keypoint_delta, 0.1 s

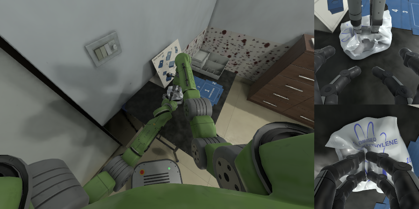R 148 616 544, 0 100 0, 36 0 93, 0, tips 18 -8 149, 18 6 147, -18 7 148, -18 -8 149. L 110 605 444, 33 54 77, 92 0 -39, 99, tips 18 58 147, 18 -57 147, -18 -17 147, -18 17 147. Base. Head -7 56. Camera 1421, 0 83 56, 100 0 0

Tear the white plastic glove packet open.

R500500500t500531482i500464475m500462474r500540472 L500500500504500498496500501t500499500i500500500m500504500r500496500 E501500
